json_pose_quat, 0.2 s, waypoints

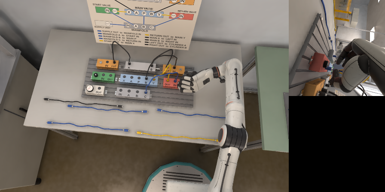R 747 157 88, 34 82 -47, -90 43 9, 8, tips 24 46 154, 25 88 157, 9 62 105, -14 57 94, -31 57 83. Base. Camera 236 308 1230, 32 3 -95, 10 -100 0
{"arm": {"position": [0.747, 0.157, 0.088], "rotation": [0.413, -0.438, 0.736, 0.309], "gripper": 0.008, "thumb": [0.024, 0.046, 0.154], "index": [0.025, 0.088, 0.157], "middle": [0.009, 0.062, 0.105], "ring": [-0.014, 0.057, 0.094], "little": [-0.031, 0.057, 0.083]}, "base": [0.000, 0.000, 0.000]}

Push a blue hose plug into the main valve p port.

{"arm": {"position": [0.737, 0.148, 0.114], "rotation": [0.378, -0.377, 0.787, 0.309], "thumb": [0.024, 0.045, 0.154], "middle": [0.009, 0.062, 0.106], "little": [-0.031, 0.056, 0.084]}}
